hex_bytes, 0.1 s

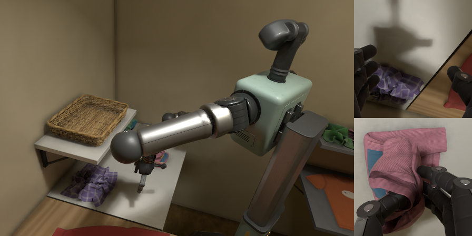R 1 949 1124, -19 98 4, -96 -20 20, 1, tips 0 -7 144, 23 14 146, 0 11 150, -23 14 146. L -64 886 806, -20 98 4, 8 6 -99, 95, tips 0 57 145, 23 -55 146, 0 -55 146, -23 -55 146. Base. Camera 1833, 7 53 84, 99 -13 0

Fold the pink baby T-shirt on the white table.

800800800800800800FFF8008008008008008008008008008008008008008008008008008003DE800800800800800800800800800800800800800800800
